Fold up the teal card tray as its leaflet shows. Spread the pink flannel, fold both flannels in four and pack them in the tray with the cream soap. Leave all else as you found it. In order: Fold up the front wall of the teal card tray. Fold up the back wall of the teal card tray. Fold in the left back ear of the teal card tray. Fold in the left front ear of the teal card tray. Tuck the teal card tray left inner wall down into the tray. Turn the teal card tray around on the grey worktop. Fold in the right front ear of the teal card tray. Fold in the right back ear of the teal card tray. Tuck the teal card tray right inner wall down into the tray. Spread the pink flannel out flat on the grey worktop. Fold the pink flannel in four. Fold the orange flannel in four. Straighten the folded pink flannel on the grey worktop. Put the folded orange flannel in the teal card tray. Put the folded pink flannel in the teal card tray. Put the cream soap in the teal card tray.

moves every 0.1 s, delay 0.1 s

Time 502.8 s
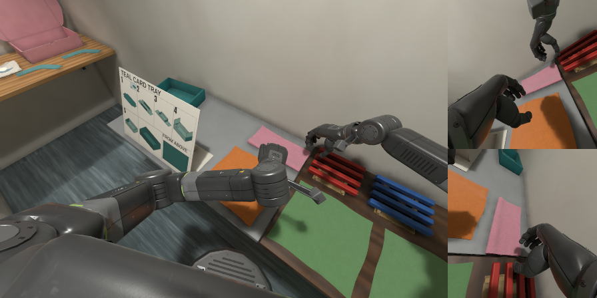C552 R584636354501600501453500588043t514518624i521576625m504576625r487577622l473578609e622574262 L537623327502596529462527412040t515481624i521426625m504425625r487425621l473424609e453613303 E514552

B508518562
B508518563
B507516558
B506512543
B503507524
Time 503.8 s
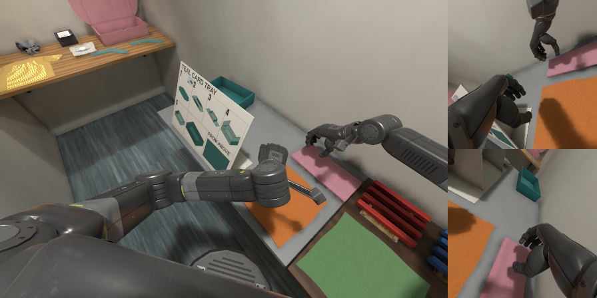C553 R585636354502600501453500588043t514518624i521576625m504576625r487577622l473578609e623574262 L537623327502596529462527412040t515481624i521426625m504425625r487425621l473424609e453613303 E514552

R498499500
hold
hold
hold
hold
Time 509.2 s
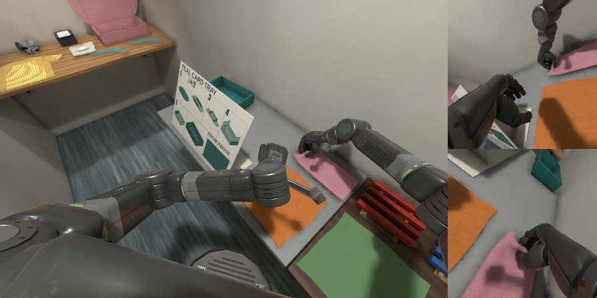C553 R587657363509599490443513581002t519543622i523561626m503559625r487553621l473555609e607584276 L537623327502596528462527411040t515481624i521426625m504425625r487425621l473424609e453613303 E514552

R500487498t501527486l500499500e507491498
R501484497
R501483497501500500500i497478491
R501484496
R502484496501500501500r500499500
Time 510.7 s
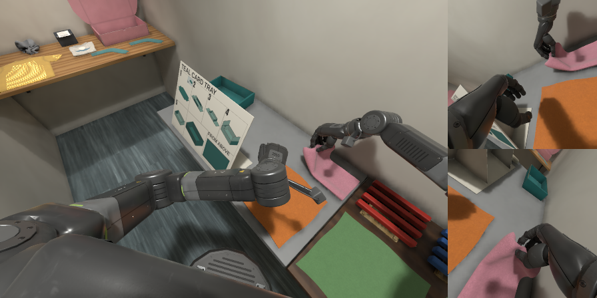C553 R591640358503600496442505582000t521543622i526560626m503554624r487551621l473553609e618576267 L537623327502596528462527411040t515481624i521426625m504425625r487425621l473424609e453613303 E514552

R502494495502500501500
R505490491503500502500
R508489487504500503500
R508490486504500503500
R509493486505500503500
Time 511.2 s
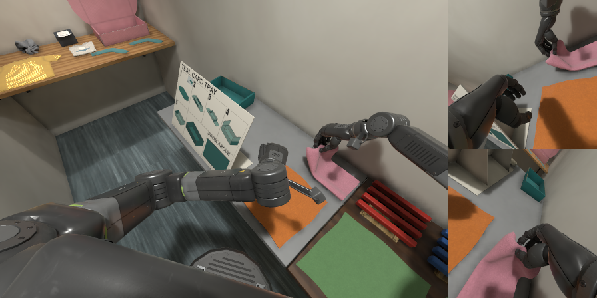C553 R592638355501600499442501582000t521543622i526560626m503554624r487551621l473553609e621576263 L537623327502596528462527411040t515481624i521426625m504425625r487425621l473424609e453613303 E514552

R509494485505500503500
R510496484505500504500
R512496482506499504500
R513496482506500504500
R513498481506500504500r500499500
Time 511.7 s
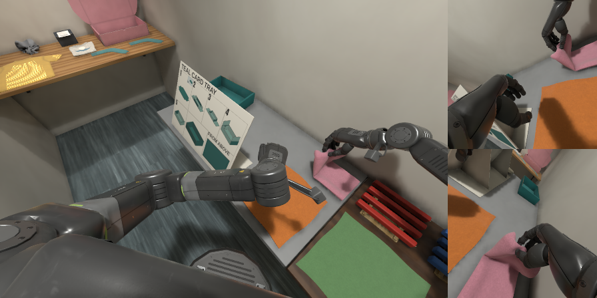C553 R598636349495600508443491581000t521544622i526561626m503554624r487551621l473553609e627576252 L537623327502596528462527411040t515481624i521426625m504425625r487425621l473424609e453613303 E514552

R511499483505500504500e507499477
R511501484505500504500e506499479
R510503485505500504500e505500481
R510506484505500504500
R509506485505500503500
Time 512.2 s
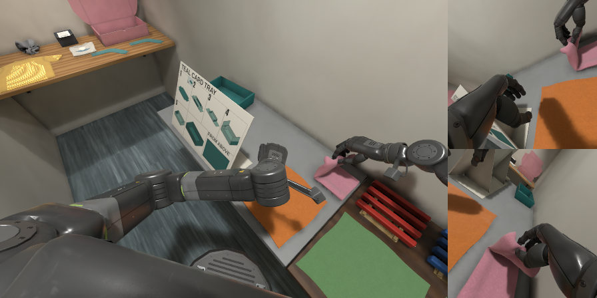C553 R604636341488598517444480580000t521544622i526561627m503555624r487550621l473553609e630576240 L537623327502596528462527411040t515481624i521426625m504425625r487425621l473424609e453613303 E514552

R509507486504499503500
R507507488504499503500
R507508488503500503500m502492496
R506509489503500502500
R506510490503500502500
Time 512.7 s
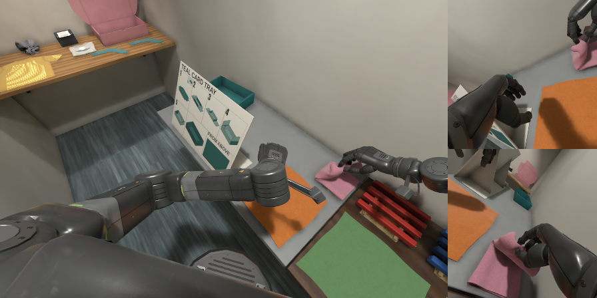C553 R608640335483596524445471578000t521545622i526561627m503555625r487550621l473553609e631578233 L537623327502596528462527411040t515481624i521426625m504425625r487425621l473424609e453613303 E514552

R505511491503500502500
R505510492503500502500m500491496
R502506495
R500502497
Rl500499500
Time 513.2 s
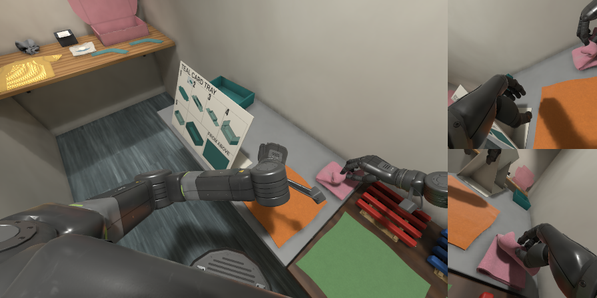C553 R611645331480594528446466577000t521545622i526561627m503555625r487550621l473553609e630581229 L537623327502596528462527411040t515481624i521426625m504425625r487425621l473424609e453613303 E514552

hold
hold
R499499500496500497500
R499500500492500494500
R499500500490500493500
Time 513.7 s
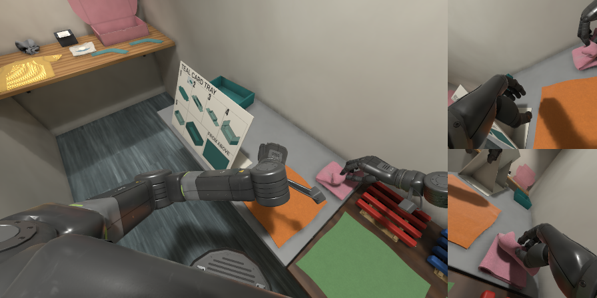C553 R611645331482595525445469578000t521545622i526561627m503555625r487550621l473552609e630581229 L537623327502596528462527411040t515481624i521426625m504425625r487425621l473424609e453613303 E514552

R500500499490500493500
R500500499490500493500i494476491
R500500499491500493500t499526486i494477491
Rt497516492i493484493m501498498r500505501l499505501
R499499500498500498500t494496499i492498497m501510500r500513501l498512501
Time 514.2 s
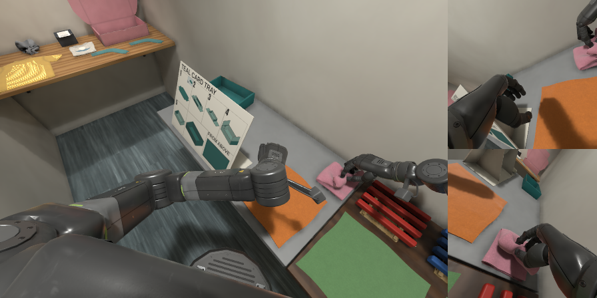C553 R612646330493599509443488581000t521544622i529560627m503553624r487550621l473552609e631577234 L537623327502596528462527411040t515481624i521426625m504425625r487425621l473424609e453613303 E514552

Rt495481502i494509499m501515501r500516501l498518500
Rt496477502i497510499m501517501r501511499l500512500
Rt497478502i497511500m500513501r500510499l501508499
Rt499491501i498507499m500509500l501506499
Rt500499500m500506500
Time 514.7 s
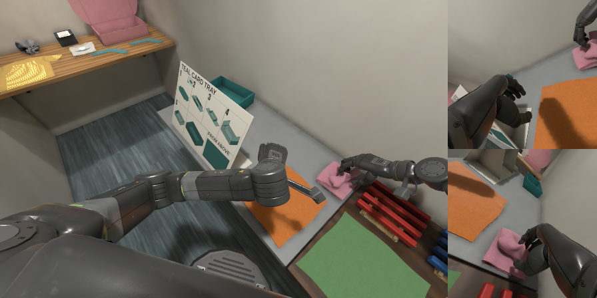C553 R612646330494599509443489581036t515521624i521573625m504572625r488569621l472570609e631576235 L537623327502596528462527411040t515481624i521426625m504425625r487425621l473424609e453613303 E514552

R499498499l500503500
R500495498i499499500m500502501
R501492496i500497500m500500501
R503488494i500496500
R504485493i500495500m501499501
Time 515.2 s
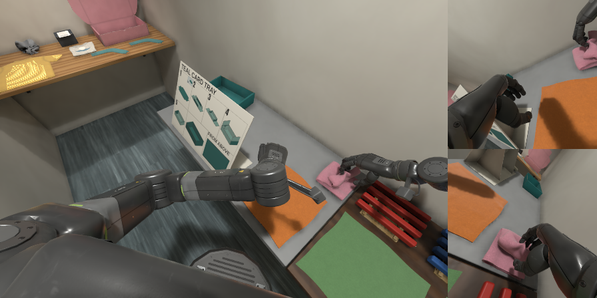C553 R612645329494599509443489581037t515522624i521575625m504574625r487571621l472574609e632576234 L537623327502596528462527411040t515481624i521426625m504425625r487425621l473424609e453613303 E514552

R505483493m501499501
R504482493i500496500m501499501
R504483494
R502485496
R500490498i499497500m501500500
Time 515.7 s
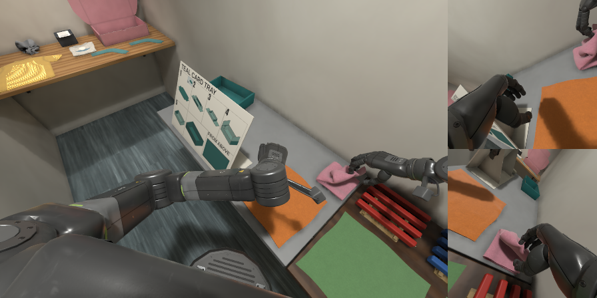C553 R615637326494599509443489581034t515522624i521571625m504571626r487571621l472574609e633572230 L537623327502596528462527411040t515481624i521426625m504425625r487425621l473424609e453613303 E514552

Rm500500499
hold
R499499499m500501500
Ri500499500
hold
hold
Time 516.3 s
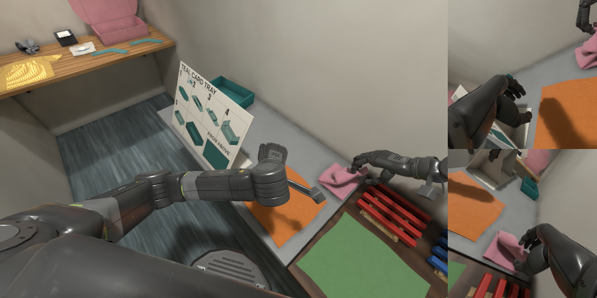C553 R615636326494599509443489581033t515522624i521570626m504571625r487571621l472574609e634571229 L537623327502596528462527411040t515481624i521426625m504425625r487425621l473424609e453613303 E514552

Rm500501500
R500500499t500498500i499503499m500504500r500503500l500502500
R501501497m500505500
R502501496t500495500i499506499m500507500r500505500l500505500
R503501495499499499500i500505500m500506500
R503501495t500495501i500507500m500508500r500505500l500505500
R503501495i500506500
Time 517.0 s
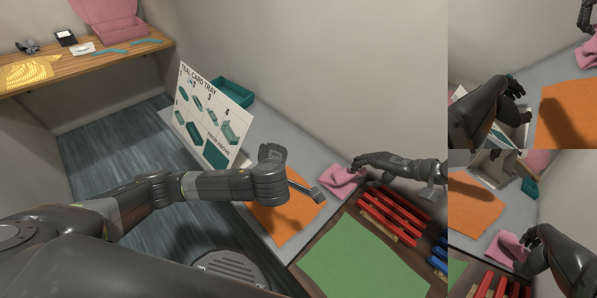C553 R616637325494599508442490581044t515518624i521576625m504577625r487576621l472578609e634570229 L537623327502596528462527411040t515481624i521426625m504425625r487425621l473424609e453613303 E514552

R503501495t500495500i500507500m501507500r500505500l500505500
R503501495m501505500
R503502495500499500500t500494500i500506500m501506500r500505500l500505500
R503502495
R503502495t500494500i499506500m500505500r500506500l501503500
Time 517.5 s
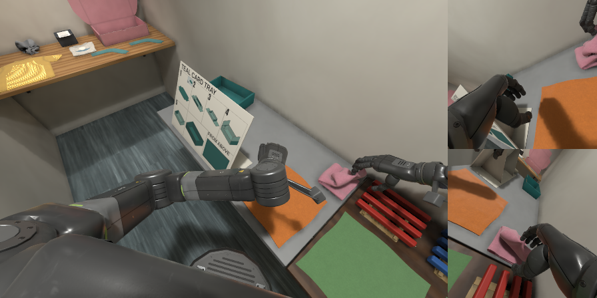C553 R618638322495600508441490581059t515512624i521586625m504587625r487582621l472585609e634570227 L537623327502596528462527411040t515481624i521426625m504425625r487425621l473424609e453613303 E514552

R502501495
R502501495499499499500t500495500i499505500m500505500r500505500l501503500
R503501495l500502500
R503501495t500495500i499505499m501505499r500505500l499505499
R503501495l499505498
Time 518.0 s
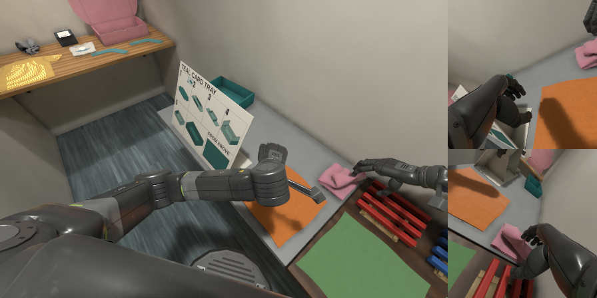C553 R620639320495600507440492580074t515504625i521593625m504594625r487589621l473590609e634570226 L537623327502596528462527411040t515481624i521426625m504425625r487425621l473424609e453613303 E514552

R503501495t500495500i499506500m501505500r500506500l499506498e501496498
R503502495500499500500m501503500
R503501495t500495500i499505500m501504500r501505500l499506497
R502502495
R503501495t500495500i500505499m501504500r500505500l500506497
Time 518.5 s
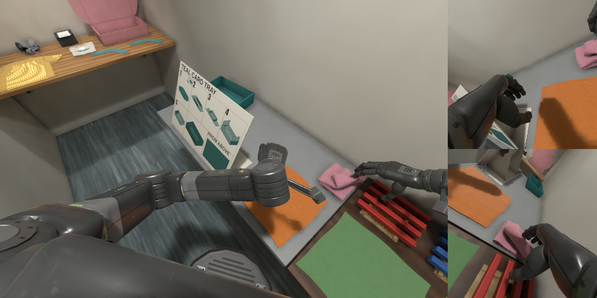C553 R621640318495600507439492579087t515498625i521600625m504600625r487597621l472595607e634569225 L537623327502596528462527411040t515481624i521426625m504425625r487425621l473424609e453613303 E514552

R503502495499499499500
R503501495t501495499i500505498m501505500r500505500l499507497
R503502495i499503499
R503501495t500495498i499505498m501505500r500505500l499505497
R503501495t500496499i499503499m501503501
